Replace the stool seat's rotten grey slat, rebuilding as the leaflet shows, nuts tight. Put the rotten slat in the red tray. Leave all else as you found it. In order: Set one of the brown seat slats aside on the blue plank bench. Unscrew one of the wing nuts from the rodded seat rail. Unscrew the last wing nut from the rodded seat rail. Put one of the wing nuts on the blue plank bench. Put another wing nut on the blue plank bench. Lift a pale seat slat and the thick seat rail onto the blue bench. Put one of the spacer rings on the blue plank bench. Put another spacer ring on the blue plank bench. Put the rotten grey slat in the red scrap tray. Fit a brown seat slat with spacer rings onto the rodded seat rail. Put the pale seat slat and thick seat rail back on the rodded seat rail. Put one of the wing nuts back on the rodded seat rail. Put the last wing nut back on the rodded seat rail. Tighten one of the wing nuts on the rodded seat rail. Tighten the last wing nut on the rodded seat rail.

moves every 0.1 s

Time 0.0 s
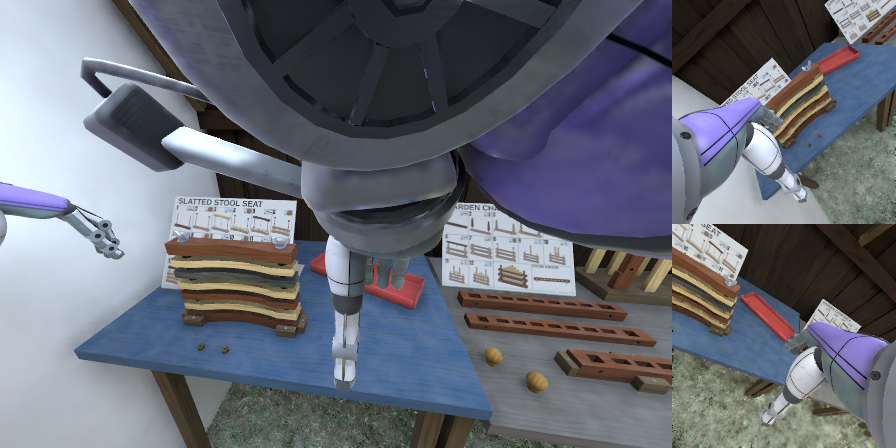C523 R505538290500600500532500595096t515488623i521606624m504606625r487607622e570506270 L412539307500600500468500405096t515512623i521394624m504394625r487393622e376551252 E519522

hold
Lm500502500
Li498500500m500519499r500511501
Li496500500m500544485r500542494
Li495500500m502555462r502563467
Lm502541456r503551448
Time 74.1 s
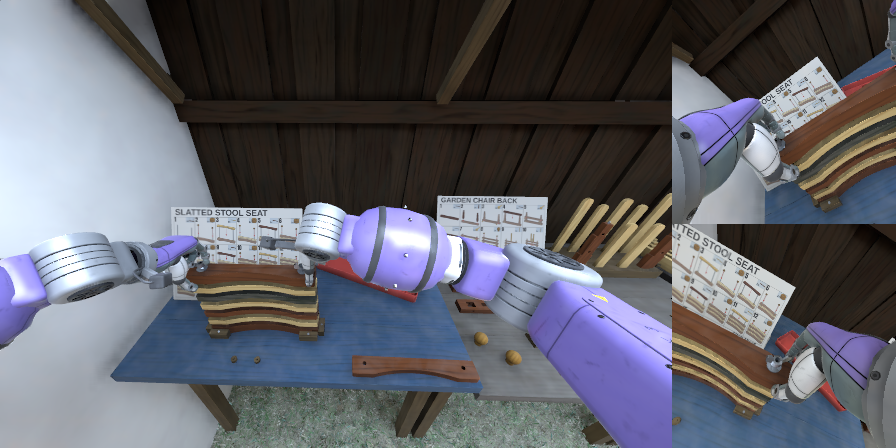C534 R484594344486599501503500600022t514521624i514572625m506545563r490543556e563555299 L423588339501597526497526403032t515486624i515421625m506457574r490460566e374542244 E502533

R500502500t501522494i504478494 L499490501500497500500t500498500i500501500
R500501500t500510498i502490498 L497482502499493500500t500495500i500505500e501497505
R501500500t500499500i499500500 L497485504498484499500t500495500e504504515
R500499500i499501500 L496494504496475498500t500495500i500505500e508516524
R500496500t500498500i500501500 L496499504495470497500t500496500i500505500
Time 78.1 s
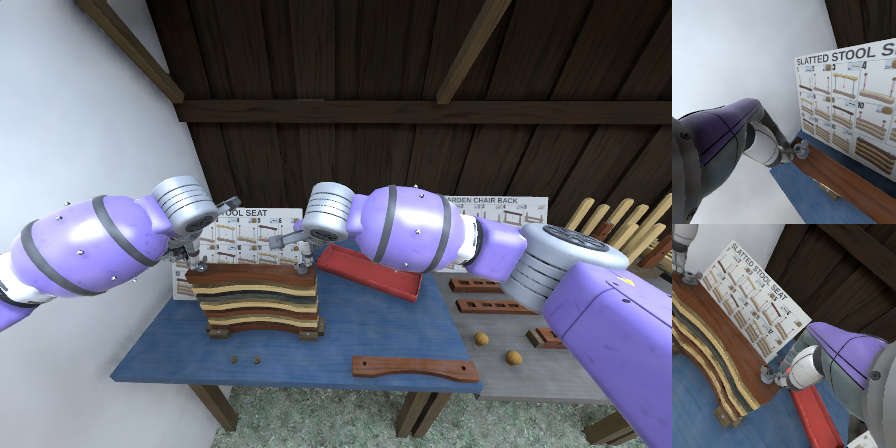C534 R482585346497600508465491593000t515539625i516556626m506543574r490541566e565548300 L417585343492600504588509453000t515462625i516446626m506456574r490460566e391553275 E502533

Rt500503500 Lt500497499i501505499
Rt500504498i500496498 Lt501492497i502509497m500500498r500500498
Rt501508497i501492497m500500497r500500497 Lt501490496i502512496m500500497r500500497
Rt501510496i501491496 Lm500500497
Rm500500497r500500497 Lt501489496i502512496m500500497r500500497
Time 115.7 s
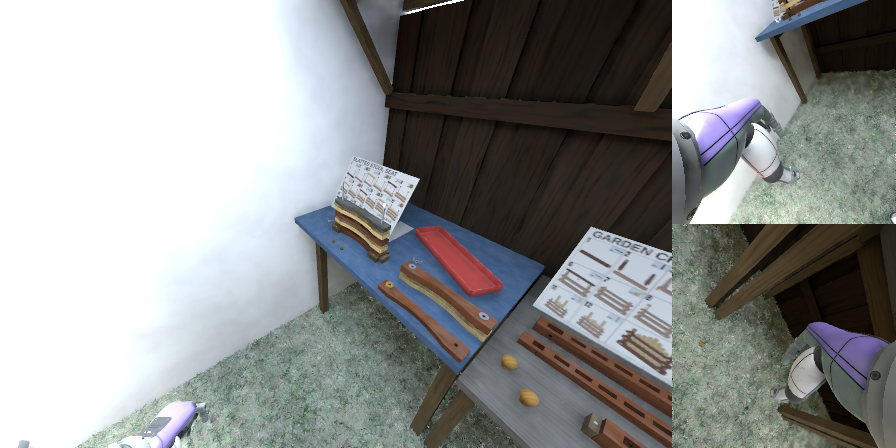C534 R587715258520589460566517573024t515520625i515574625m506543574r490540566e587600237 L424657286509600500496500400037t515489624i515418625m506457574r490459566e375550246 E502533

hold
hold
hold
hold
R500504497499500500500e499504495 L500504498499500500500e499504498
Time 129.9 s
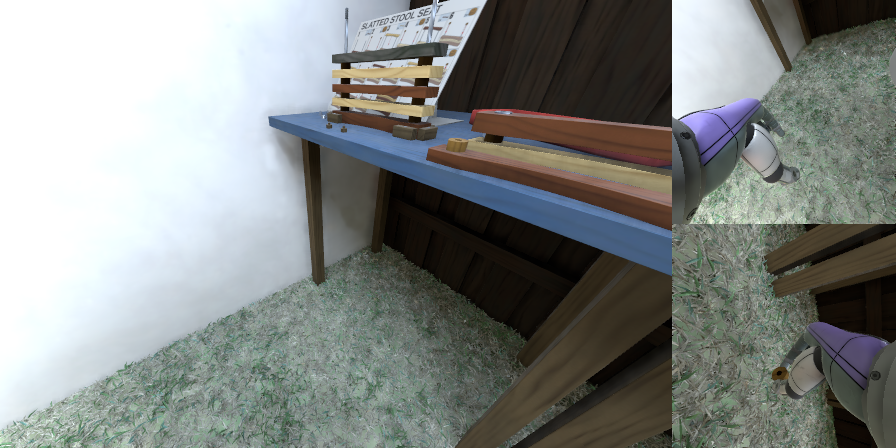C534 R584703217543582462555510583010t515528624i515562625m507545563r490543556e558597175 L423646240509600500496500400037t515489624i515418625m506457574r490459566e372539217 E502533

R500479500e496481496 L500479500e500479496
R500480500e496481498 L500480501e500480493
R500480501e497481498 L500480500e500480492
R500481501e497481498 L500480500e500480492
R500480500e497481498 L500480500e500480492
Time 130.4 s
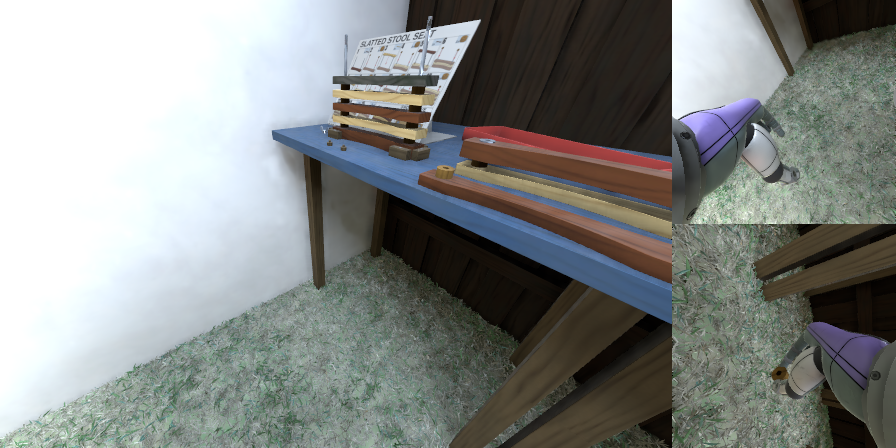C534 R585703221543582462555510583010t515528624i516562626m507545563r490543555e556598177 L423647244509600500496501400037t515489624i515418625m506457574r490459566e372540218 E502533

R500481500e497481499 L500481501e500481491
R500479500e497480498 L500480501e500480493
R500479501e497480499 L500479500e500480492
R500480500e497480500 L500480500e500480490
R500480501e497480499 L500480499e500480490
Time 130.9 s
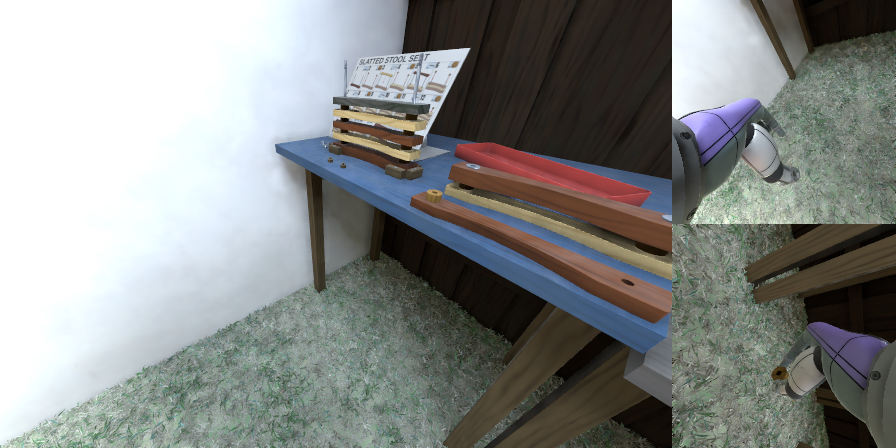C534 R585705225543582462555510583010t515528624i516562626m507545563r490543555e555601180 L423649248509600500496501400037t515489624i515418625m506457574r490459566e372542217 E502533

R500480500e498480499 L500480501e500480492
R500479499e498480498 L500479500e500480493
R500481500e497481499 L500480500e500481491
R500482500e497482500 L500482499e501483491
R500482500e498481500 L500482500e501483492
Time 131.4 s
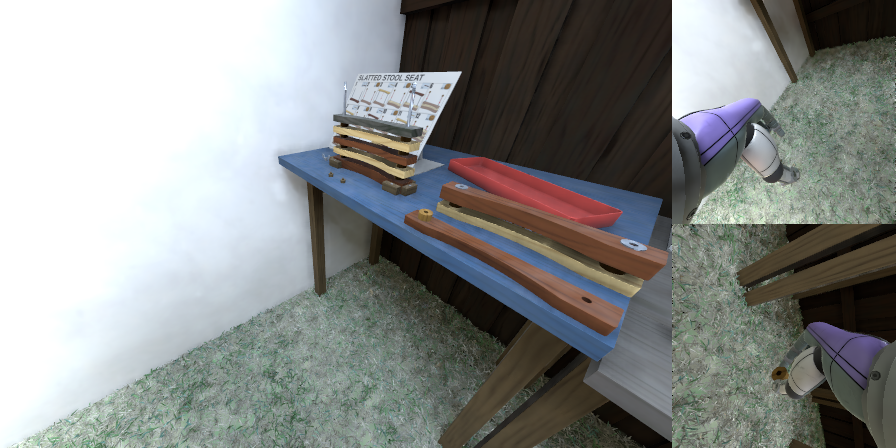C534 R585707229543582462555510583010t515528624i516562626m507545563r490543555e554602184 L423650252509600500496501400037t515489624i515418625m506457574r490459566e373544217 E502533

R500481500e498480499 L500481501e501482492
R500480500e497480498 L500480499e500481493
R500480500e497481498 L500481499e500481494
R500480500e498480498 L500480500e500481494
R500481499e498481499 L500481500e501482492
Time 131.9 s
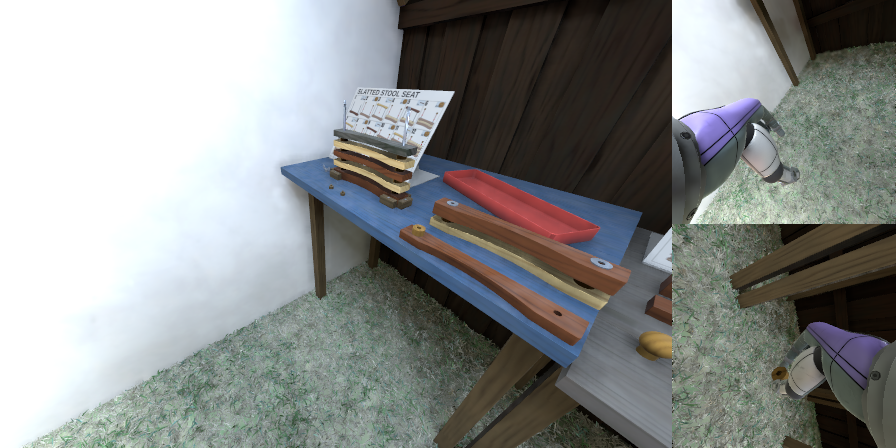C534 R585708232543582462555510583010t515528624i516562626m507545563r490543555e552604187 L423651256509600500496501400037t515489624i515418625m506457574r490459566e373545217 E502533

R500482499t503515496i501485495e497481499 L500482500e501483492
R500484499e497482501 L500484500e501485490
R500488499e497485503 L500487500e502489488
R500492499e497491502 L500493499499500500500e501494491
Re498496500 Le501497496
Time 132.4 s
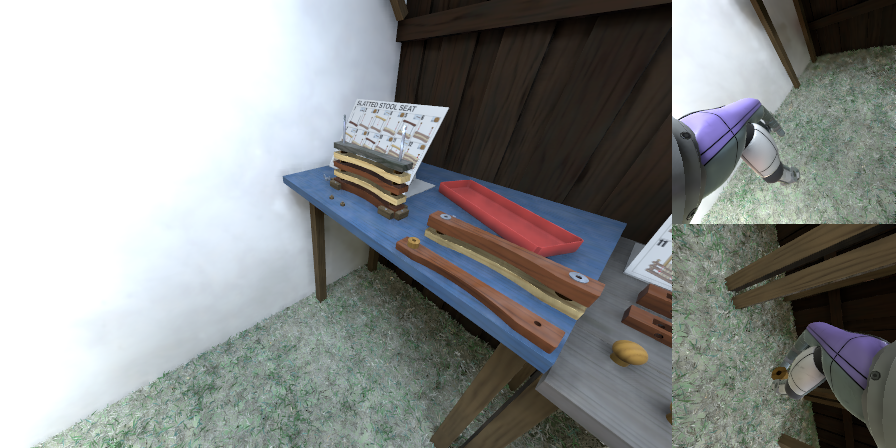C534 R585710234543582462555510583010t516528624i515562625m507545563r490543555e551605190 L423654258509600500496500400037t515489624i515418625m506457574r490459566e374549214 E502533

R500499500
L500499500
hold
hold
R500499500
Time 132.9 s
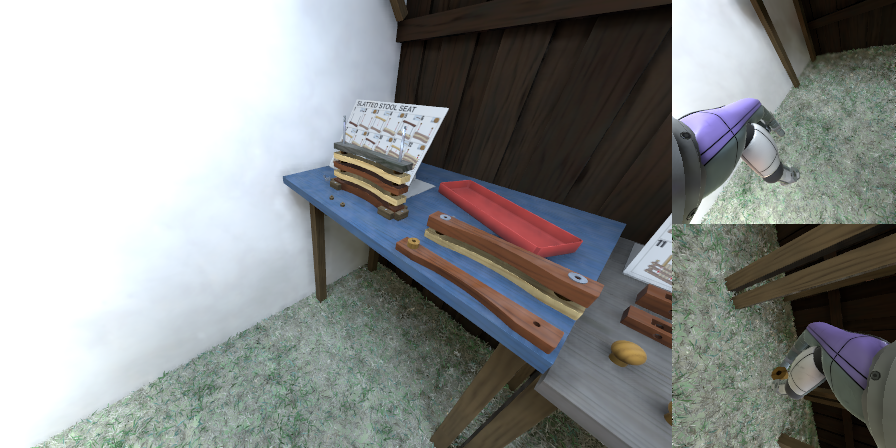C534 R585710234543582462555510583010t516528624i515562625m507545563r490543555e551605190 L423654258509600499496500400037t515489624i515418625m506457574r490459566e374549214 E502533

R500497500 L500497501e500498497
R500493501e498494499 L500492501e501494494
R500488501e497489499 L501487500e501490492
R500483501t500515496e497484499 L500483500e501486492
R500480501e497481498 L500480500501500500500e501482493
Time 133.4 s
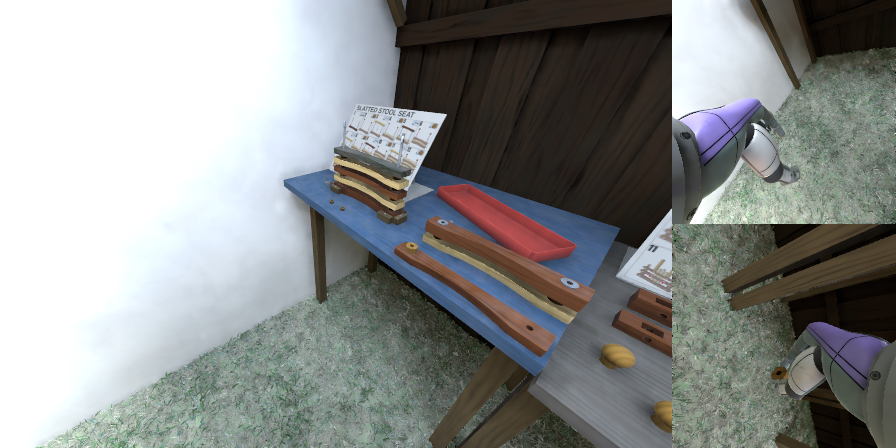C534 R585709236543582462555510583010t516528624i515562625m507545563r490543555e550607190 L424653260509600500496500400037t515489624i515418625m506457574r490459566e374550213 E502533

R500475501e497479495 L500475501e500478494
R500474500e497479492 L500474501e499476496
R500475501e497480494 L500476500e499478496
R500479500e498481497 L500480500e500482495
R500479501e499481498 L500479500e501482494
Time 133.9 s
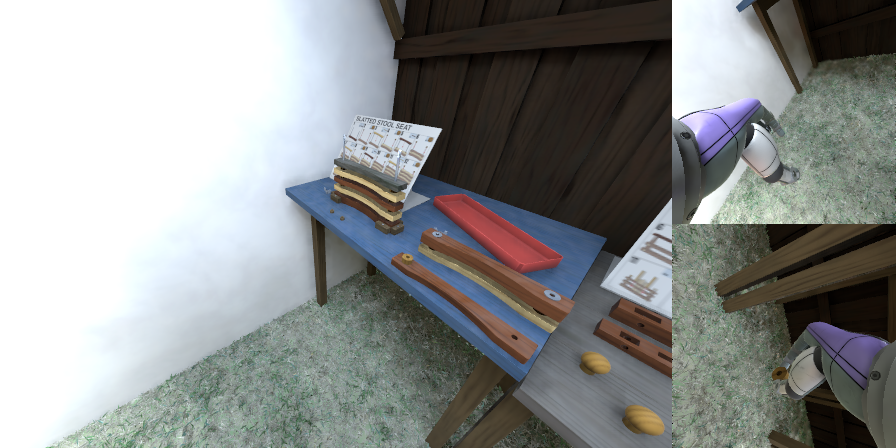C534 R585707239543582462555510583010t515528624i515562625m507545563r490543555e549607190 L424651263509600501496501400037t515489624i515418625m506457574r490459566e374549212 E502533

R500481501e499481499 L500480500e501483493
R500482501e498482500 L500481500e501484492
R500481500e498482499 L499481501e501484492
R500479500e499481497 L500479501e501482494
R500479501501500500500e499481498 L500479501e501482494
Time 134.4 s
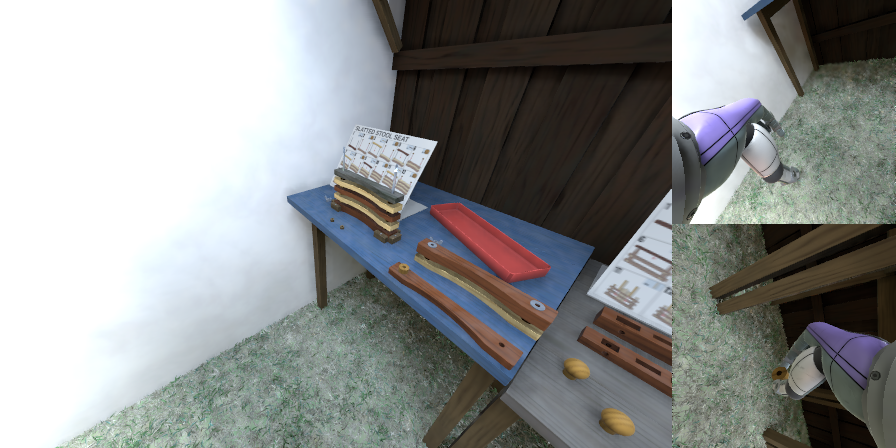C534 R585707242543582462555510583010t515528624i515562625m507545563r490543555e548607192 L424650265509600500496501400037t515489624i515418625m506457574r490459566e374550211 E502533

R500480502e499481500 L500480501e501484492
R500481501e499481501 L500481500e502484491
R500479500e498480500 L500478500501500500500e501482492
R500479500e498480500 L500479500e502483492
R500478502e499479500 L500478501e502483491
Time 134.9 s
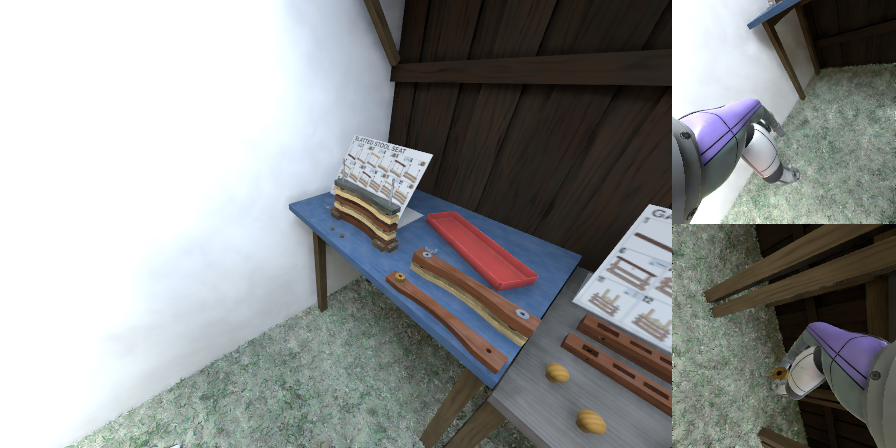C534 R585708246543582463555509583010t515528624i515562625m507545563r490543555e547608195 L424651269509600501496502400037t515489624i515418625m506457574r490459566e375553210 E502533

R500480502e500480501 L500480501e502485491
R500479501e499479500 L500479501e502484491
R500479500500500500500e499479500 L500479501e502484491
R500479501e499479501 L500479500e502484491
R500479501e499479501 L500479500e502484491
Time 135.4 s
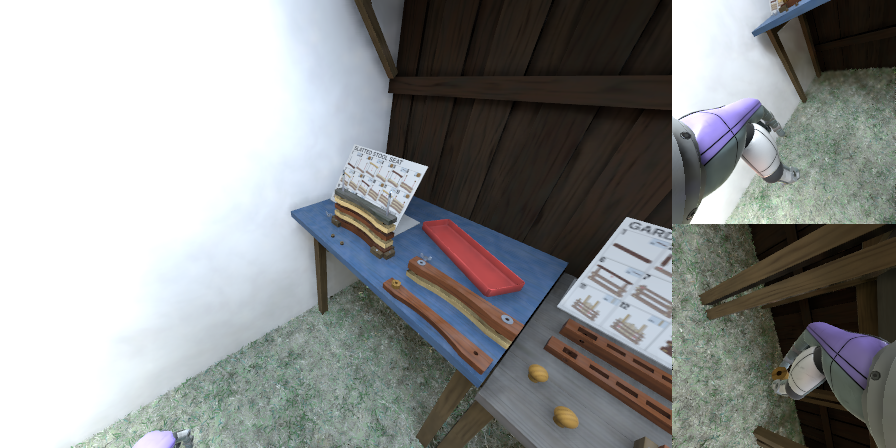C534 R586709252543582463555509583010t515528624i515562625m507545563r490543555e547610201 L424653275509600501496502400037t515489624i515418625m506457574r490459566e377557211 E502533

R500478500e499478500 L500478500e502484490
R500479499e500478500 L500479500e503485489
R500480499e500479500 L500480499e503486489
R500483497e500480500 L500482498e503488489
R500486497e500481503 L499486498e504491489
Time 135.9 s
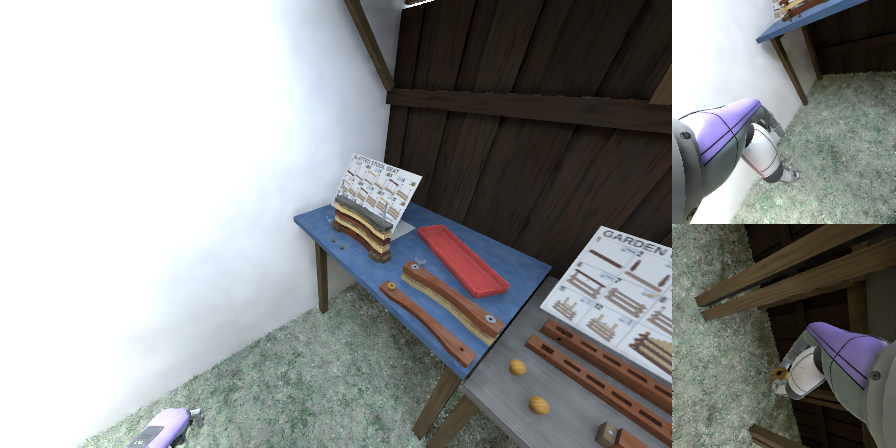C534 R586712261543582463555509583010t515528624i515562625m507545563r490543555e547612210 L424655284509600502496502400037t515489624i515418625m506457574r490459566e378563215 E502533

R500491495499500500500e500487502 L499493497499500500500e504496490
R500496494498500500500e500493499 L500497497498500500500e503500493
R500500494 Le502502496
L500499499
R500499502
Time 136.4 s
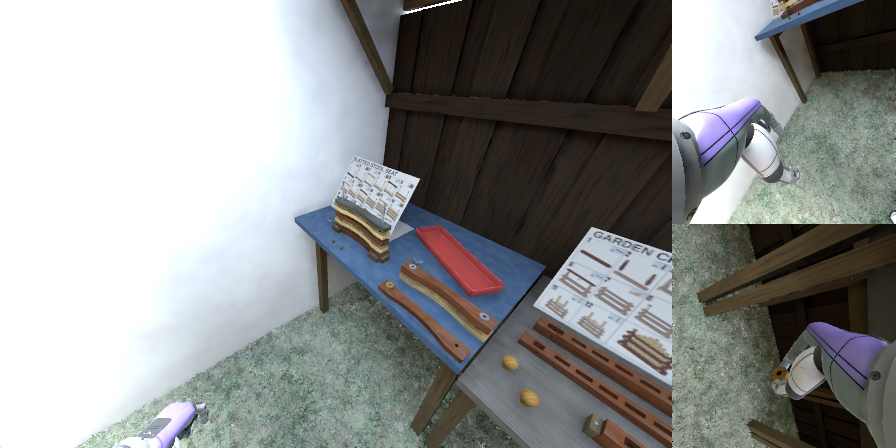C534 R586713262543581461555510583010t515528624i515562625m507545563r490543555e548611214 L424657286509600499496500400037t515489624i515418625m506457574r490459566e380566214 E502533

hold
hold
R498486505504501503500e505497484 L500493515502500499500
R495471509507503507500e512493469 L499487530505499498500
R492457512510504510500e522489460 L499481542507499498500
R490450514513504512500e532486462 L499480546507499498500
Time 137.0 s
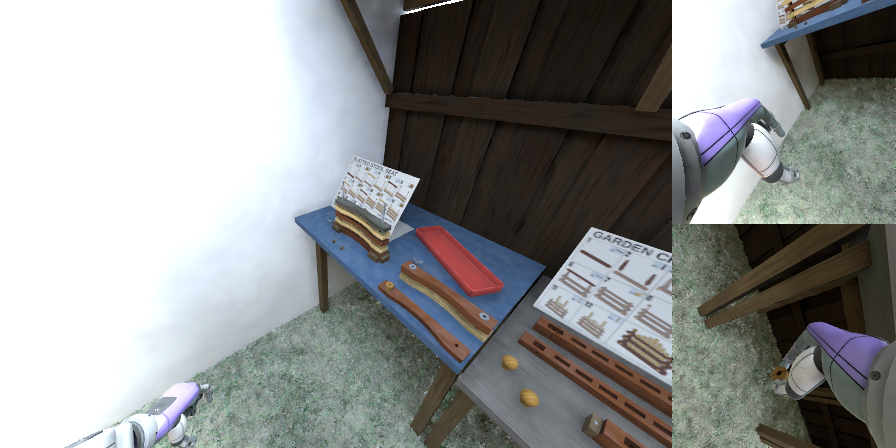C534 R584703265535588468557507582010t515528624i515562625m507545563r490543555e553609204 L424653297511599505497505400037t515489624i515418625m506457574r490459566e380567219 E502533

R488447514514504513500e532484466 L499477549508499497500
R487446515514504514500e522484471 L498475549509499497500
R488446514513505514500e512486475 L496472545509499497500
R489445514514505514500e509487479 L495468543508499497500
R489447514514505513500e508488481 L494463538506499496500
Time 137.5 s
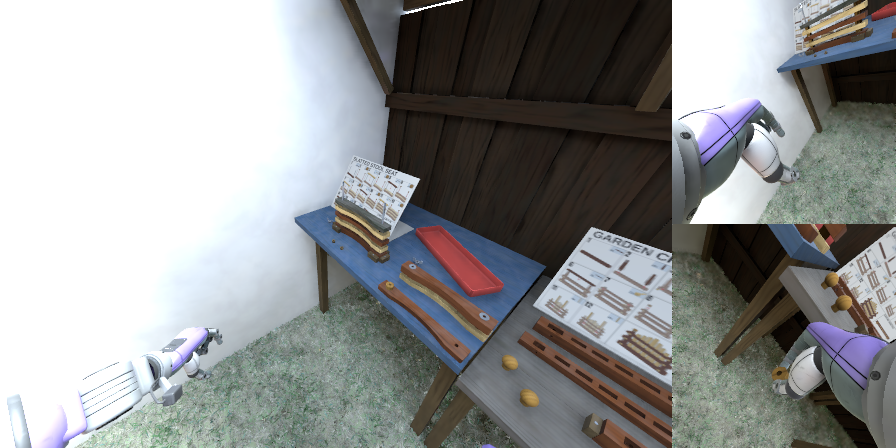C534 R577675273510599490562502578010t515528624i515562625m507545563r490543555e563601188 L423639322516597520500520402037t515489624i515418625m506457574r490459566e380567230 E502533

R490447514514505513500 L492458534503500496500
R490446514514505514500 L490453528499501496500
R490447514514505514500 L489450521495501496500
R490448515514505514500 L487447515493501495500
R491451516515505514500e505494495 L486448510493502495500
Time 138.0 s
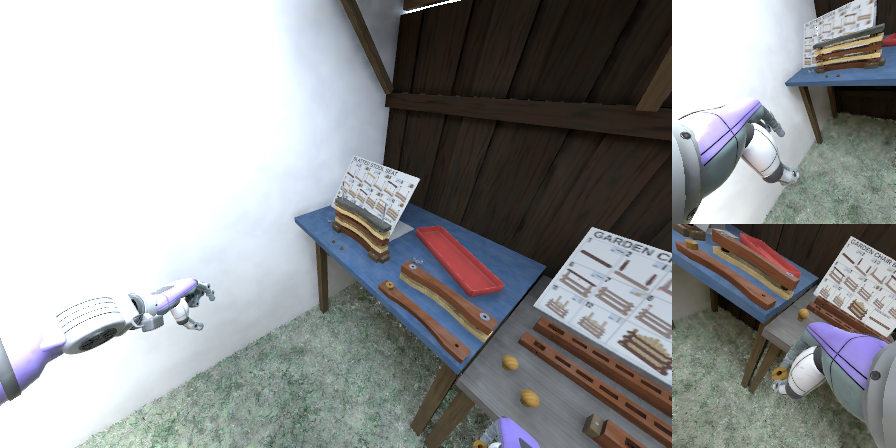C534 R571649281488598513569499573010t515528624i515562625m507545563r490543555e565596181 L419617335523596517500518402037t515489624i515418625m506457574r490459566e374550239 E502533

R495454524516505515500e507499501 L486446507493502495500
R499460532517505515500e506505511 L487446504493502496500
R506473540516505515500 L488448503493502496500
R511484547515505515500 L488448504494502495500
R515494550514505514500 L489453503494502495500
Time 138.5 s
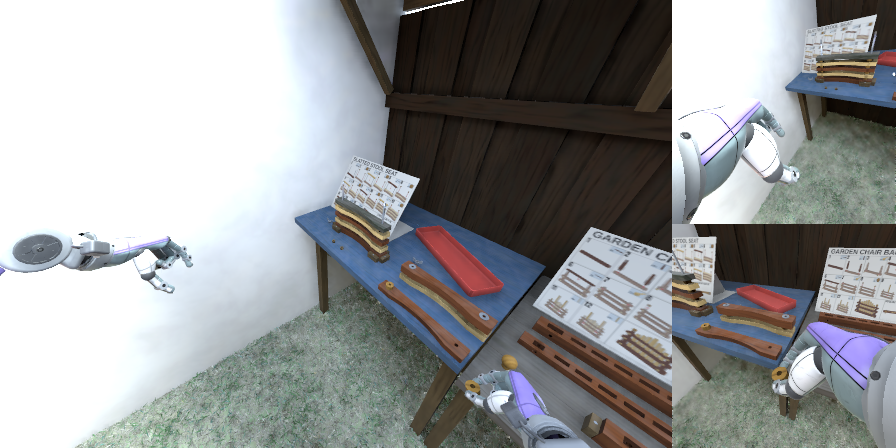C534 R570629301463582544576499565010t515528624i515562625m507545563r490543555e569600189 L411586338531595504498505400037t515489624i515418625m506457574r490459566e373539241 E502533

R518500550513505512500 L491462502495501496500
R518504547512505511500 L495478501
R516506543511504510500
R512509533509503507500
R508513520506502504500
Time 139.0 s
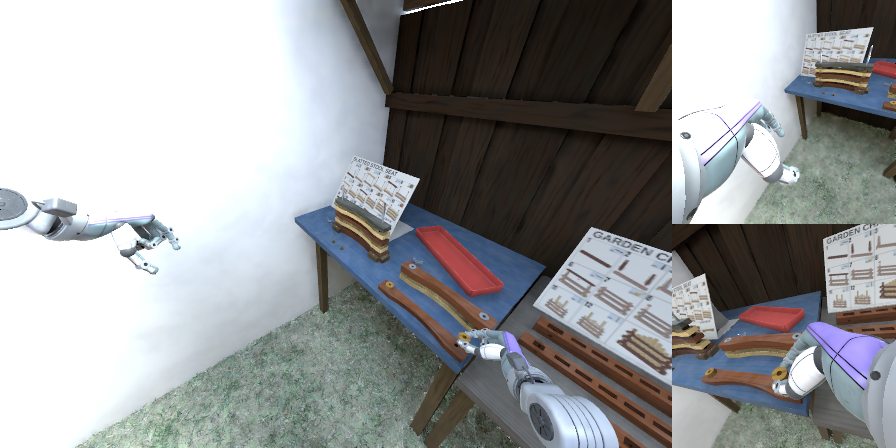C534 R578630325453563562580502559010t515528624i515562625m507545563r490543555e571606206 L409576338534594499497500400037t515489624i515418625m506457574r490459566e373540242 E502533

R504517510
R501518505501501501500
R500519502
R500517500
R500511499
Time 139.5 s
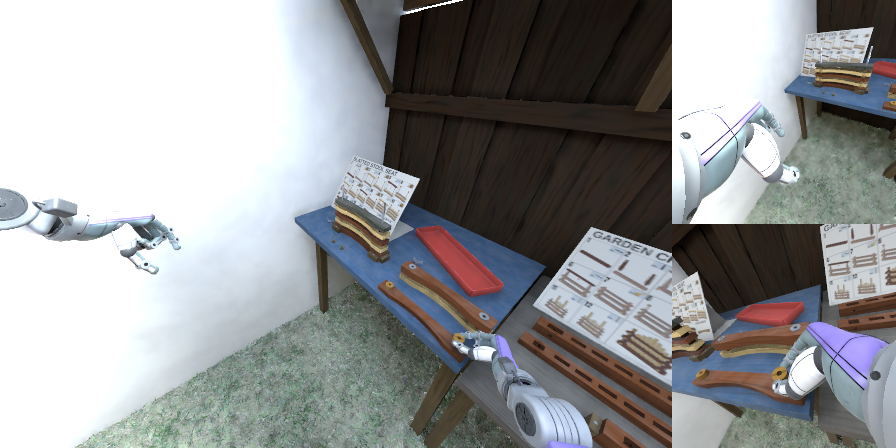C534 R579639329452560564581502558010t515528624i515562625m507545563r490543555e570607209 L409576338534594499497500400037t515489624i515418625m506457574r490459566e374540242 E502533

R500504500
hold
hold
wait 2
R501502499
R501504498
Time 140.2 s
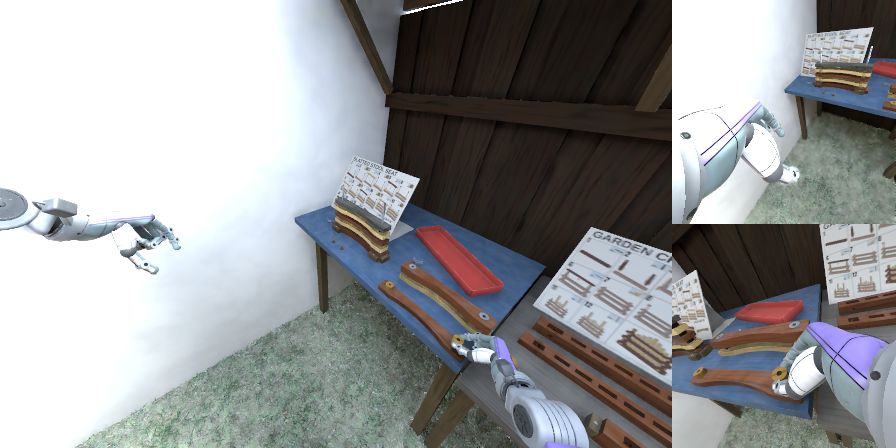C534 R579641328452560564581502558010t515528624i515562625m507545563r490543555e570607209 L409576338534594499497500400037t515489624i515418625m506457574r490459566e374540242 E502533

R501505499
R500504500
R500503500
hold
R500501500
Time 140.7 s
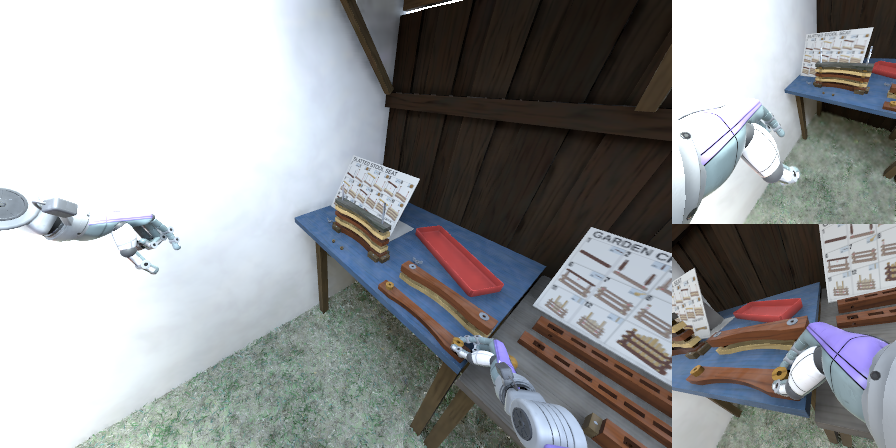C534 R579642328452560564581502558010t515528624i515562625m507545563r490543555e570607209 L409576338534594499497500400037t515489624i515418625m506457574r490459566e374540242 E502533

R500501500
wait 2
Rt501511498i502489497
Rt500504499i500496499
Rt500499500i500501500
Rt500499500i500501500
Rt500498500i500502500
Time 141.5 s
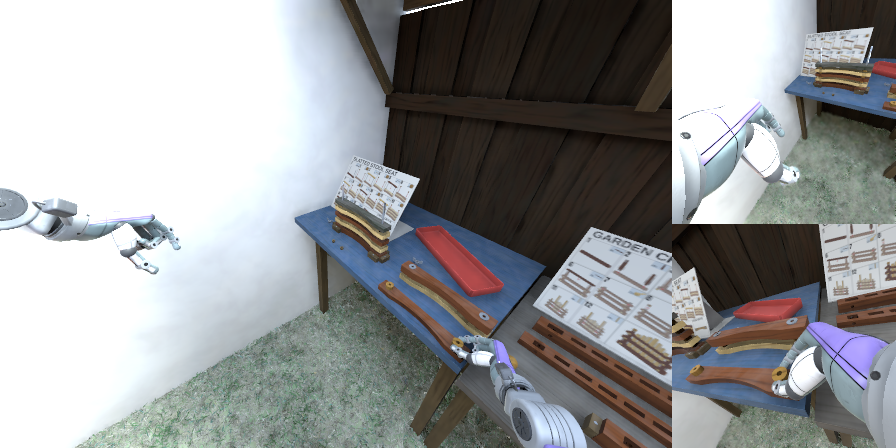C534 R579643328452560564581502558013t515527625i515564626m507545563r490543555e570607209 L409576338534594499497500400037t515489624i515418625m506457574r490459566e374540242 E502533

Rt500498500i500502500
Rt500495500i500506500m500500502r500499502
Rt500490500i500511500r500499505
Rt500492500i500511500m500498507r500498507
Rm499498508r500498507
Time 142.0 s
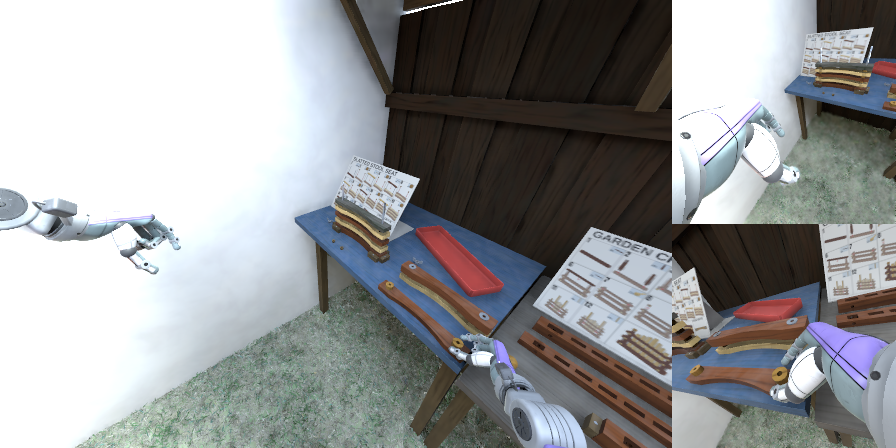C534 R579643328452560564581502558026t515518625i515575626m507544566r490542560e570607209 L409576338534594499497500400037t515489624i515418625m506457574r490459566e374540242 E502533

Rm499499507r500499505
Rm500501505
Rr500500502
hold
hold
hold
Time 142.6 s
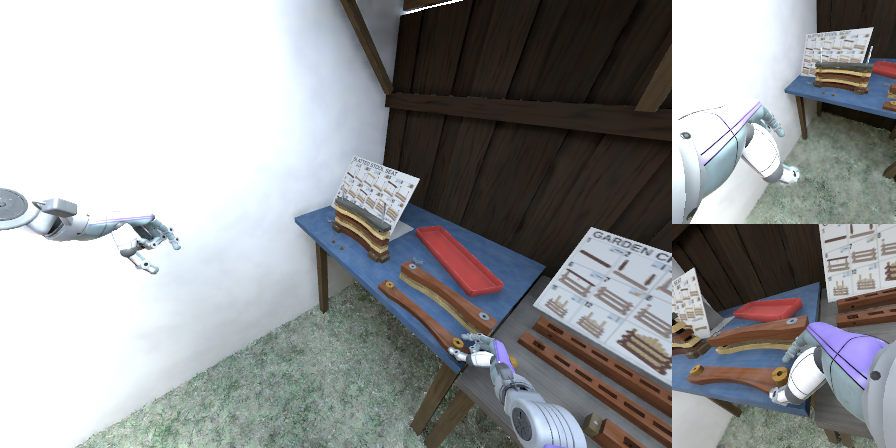C534 R579643328452560564581502558029t515516625i515578626m507544574r490540566e570607209 L409576338534594499497500400037t515489624i515418625m506457574r490459566e374540242 E502533

R500498500
R500486500
R498473500500499499500e507497497
R489463502498494496500e515495500
R479459504496488494500
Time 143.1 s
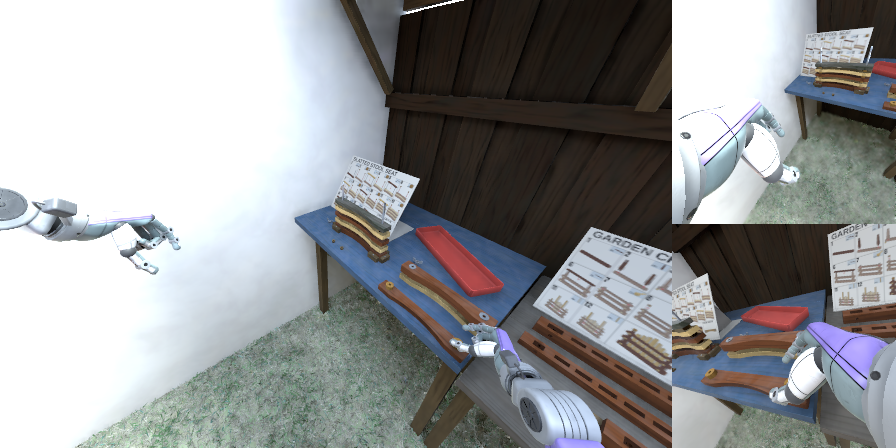C534 R576630329451563560578500563029t515516625i515578626m507544574r490540566e573606208 L409576338534594499497500400037t515489624i515418625m506457574r490459566e373540242 E502533

R471457505496484492500
R467459506495482490500
R465460507495481489500
R465460507495480490500
R465459506495480490500
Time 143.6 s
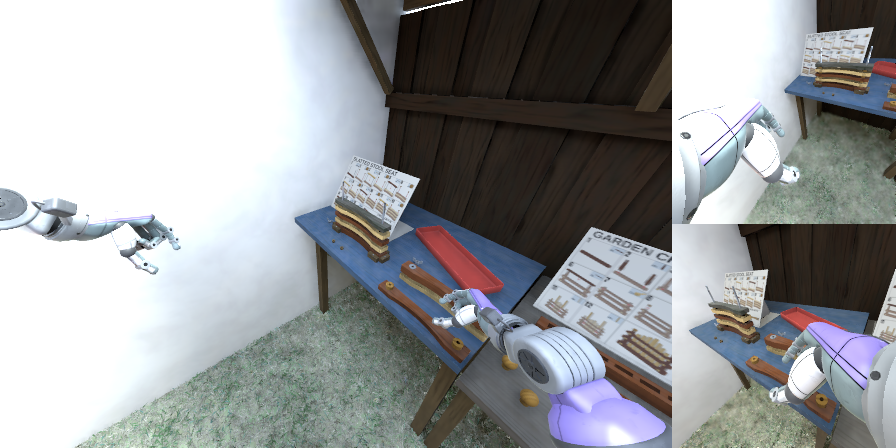C534 R558609331448577537552494585029t515516625i515578626m507544574r490540566e587601221 L409576338534594499497500400037t515489624i515418625m506457574r490459566e373540242 E502533

R465460506494481490500
R465460506494481490500
R465460506495481490500
R466461506495481490500
R466461506495481490500
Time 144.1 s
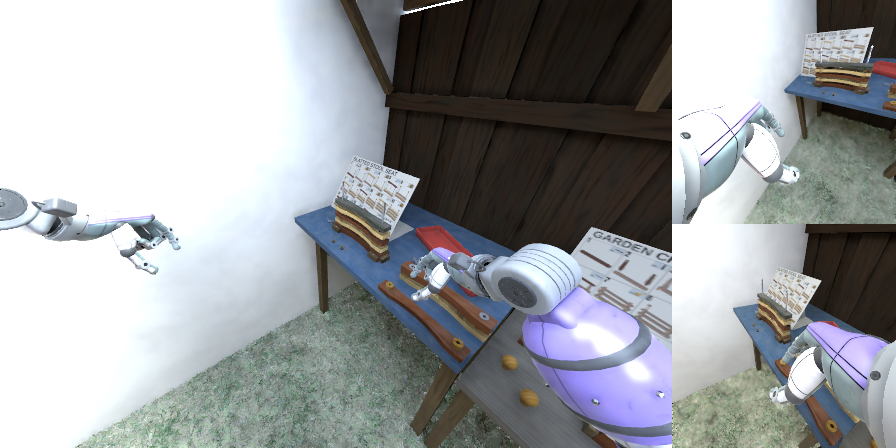C534 R540589333456589512520496598029t515516625i515578626m507544574r490540566e594591249 L409576338534594499497500400037t515489624i515418625m506457574r490459566e373540242 E502533

R469465506495483491500
R475473504496487493500
R486484502498493496500
R495494501
hold
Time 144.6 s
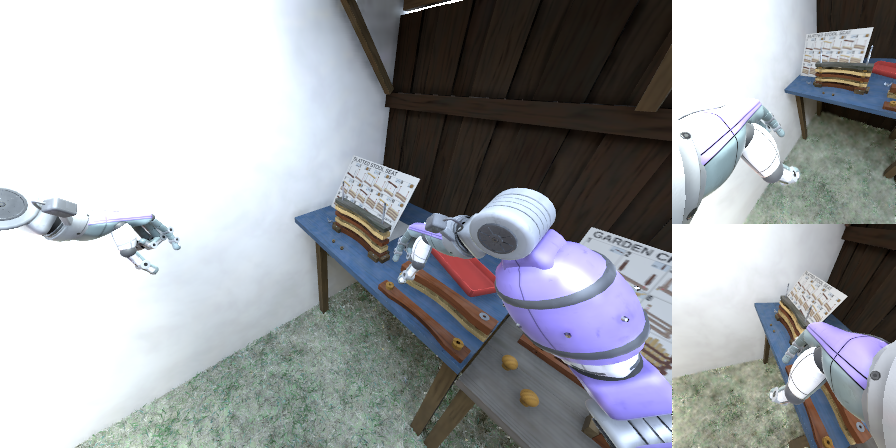C534 R532579334463593502504500600029t515516625i515578626m507544574r490540566e590583268 L409576338534594499497500400037t515489624i515418625m506457574r490459566e373540242 E502533

hold
hold
B502502497
B505505493
B508509487
B511513482
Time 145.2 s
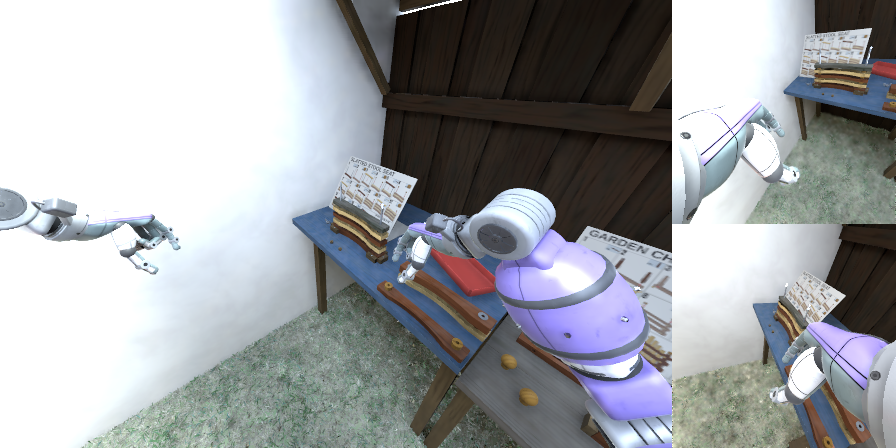C533 R531579334462593502504500600029t515516625i515578626m507544574r490540566e589583268 L409575338534594500497501400037t515489624i515418625m506457574r490459566e373540242 E502533

B515516477
B518519471
B521522467
B524525463
B527527459
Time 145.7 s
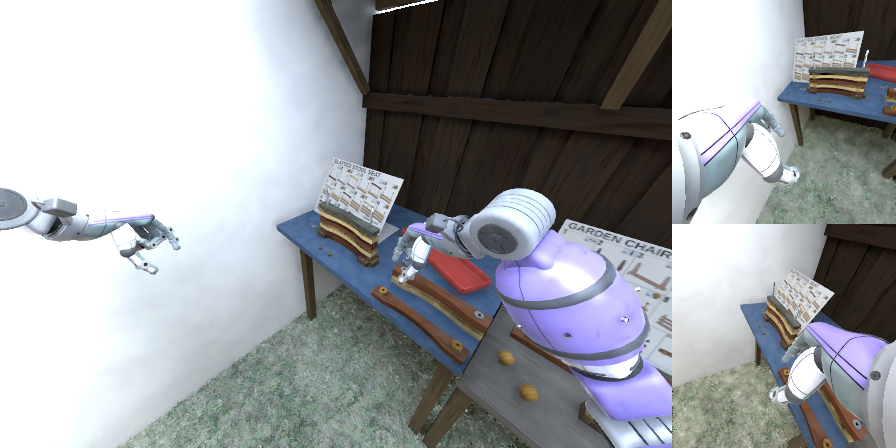C534 R531579334462593502504500600029t515516625i515578626m507544574r490540566e590583268 L409576338534594499497501400037t515489624i515418625m506457574r490459566e373540242 E502533

B529529455
B531531452
R501500500 B533534448
B535535446
B536536445
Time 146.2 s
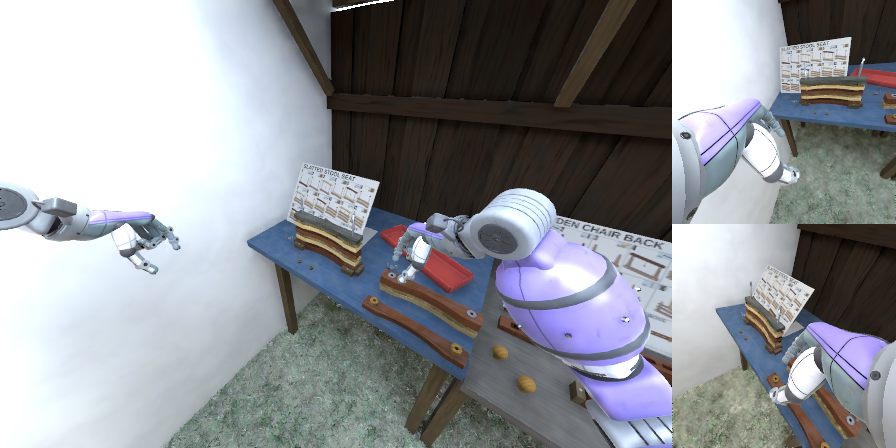C534 R532579334462593502504500600029t515516625i515578626m507544574r490540566e590583268 L409576338534594499497500400037t515489624i515418625m506457574r490459566e374540242 E502533

B537537444
B537538443
B537537443
B538537442
B538537442
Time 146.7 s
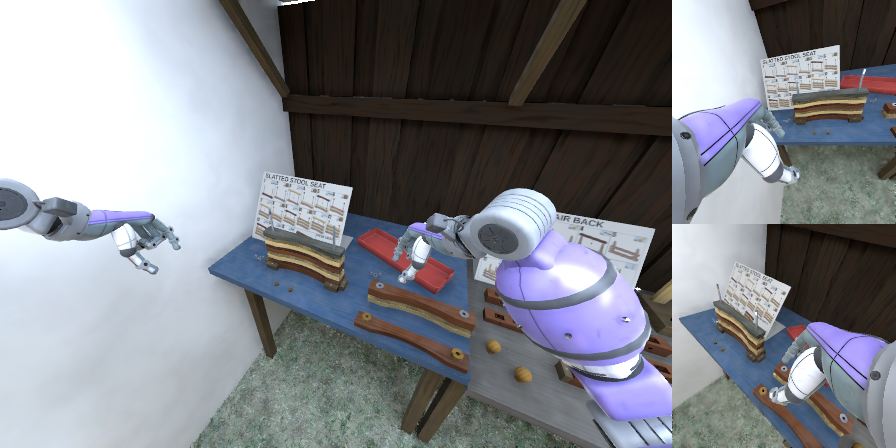C533 R532579334462593502504500600029t515516625i515578626m507544574r490540566e590583268 L409575338534594499497501400037t515489624i515418625m506457574r490459566e374540243 E502533

B536536445
B535536445
B533534449
B531532451
B530531453
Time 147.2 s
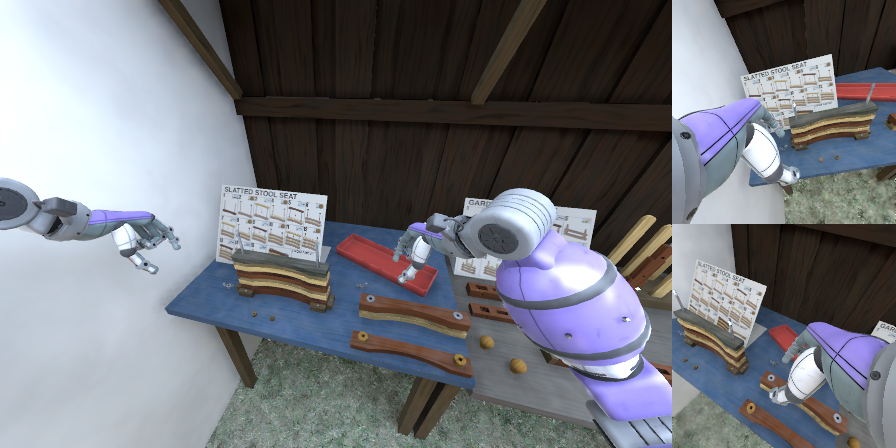C534 R532579334462593502504500600029t515516625i515578626m507544574r490540566e590583268 L409576338534594499497500400037t515489624i515418625m506457574r490459566e374540242 E502533

B528528456
B526526461
B522523465
B519520470
B516517475
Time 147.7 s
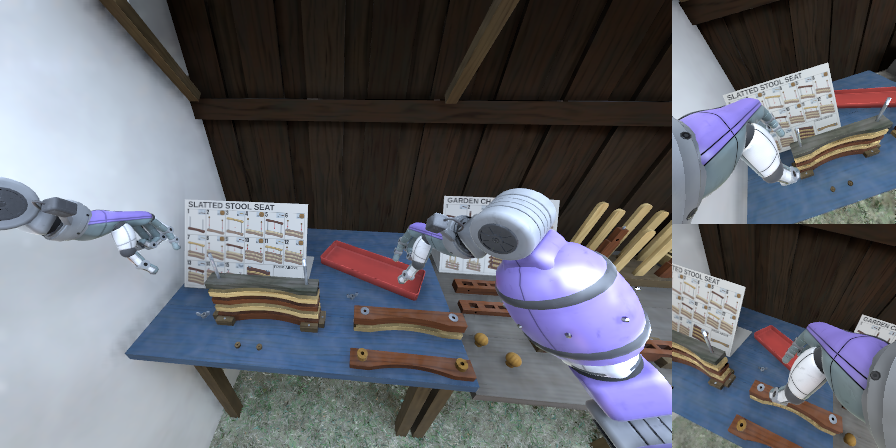C534 R532579334463593502504500600029t515516625i515578626m507544574r490540566e590583267 L409576338534594499497500400037t515489624i515418625m506457574r490459566e374540242 E502533

B513514479
B509510485
B506507490
hold
hold
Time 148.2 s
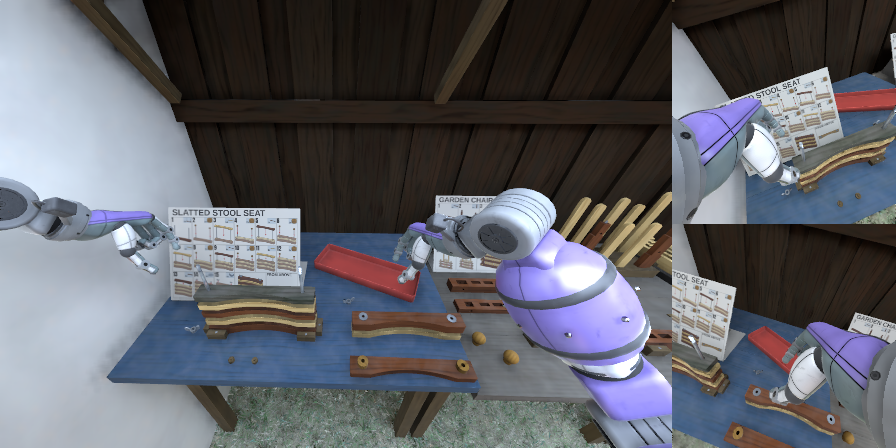C534 R532579334463593502504500600029t515516625i515578626m507544574r490540566e590583267 L409576338534594499497500400037t515489624i515418625m506457574r490459566e374540242 E502533

hold
hold
hold
hold
R484500502500500497500t500501500i500499500 L500504501
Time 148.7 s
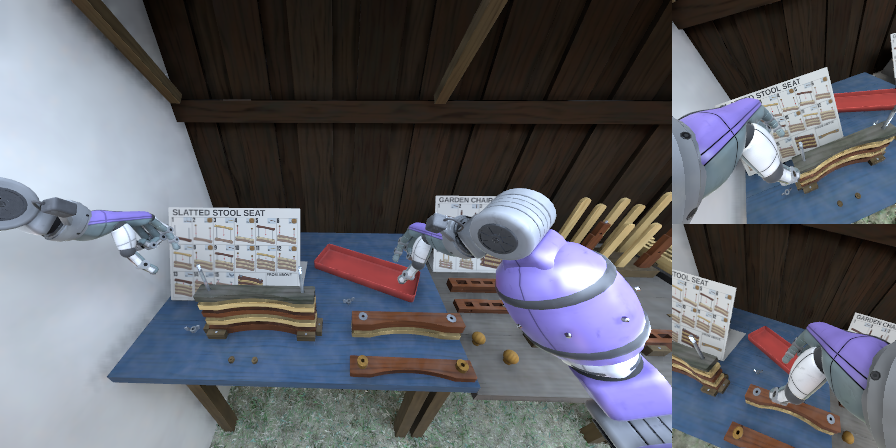C534 R532579334463593502504500600029t515516625i515578626m507544574r490540566e590583267 L409576338534594499497500400037t515489624i515418625m506457574r490459566e374540242 E502533

R466500503500499493500 L500509502
R451500506500499490500 L499515504
R445500507500499490500 L499518505
R444500507500500492500 L500520506
R445500507500500494500 L500521506
